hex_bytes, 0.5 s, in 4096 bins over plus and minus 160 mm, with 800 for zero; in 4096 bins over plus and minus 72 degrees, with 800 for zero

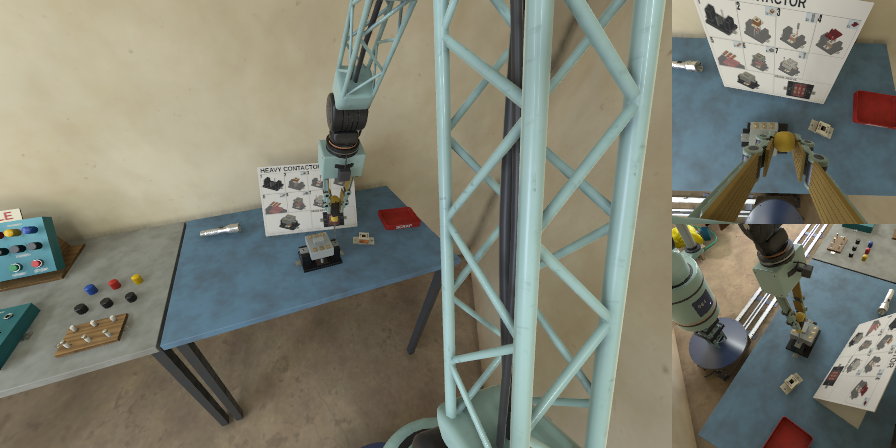R -3 478 718, -8 96 25, 98 3 22, 31. Base. Head -20 38. Camera 725, 0 61 79, 100 0 0

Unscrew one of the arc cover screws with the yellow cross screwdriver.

8147D880D73E810AC1FFF800800800800800
